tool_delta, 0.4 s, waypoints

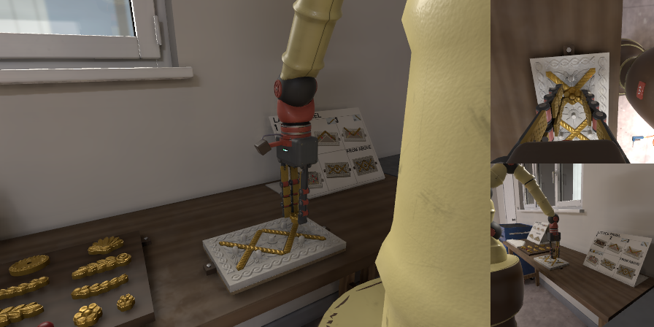R 106 280 561, 1 100 1, 40 0 -92, 32. Base. Camera 1160, -1 27 96, 100 5 0

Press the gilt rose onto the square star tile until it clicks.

R434502512500499496489 B500500500
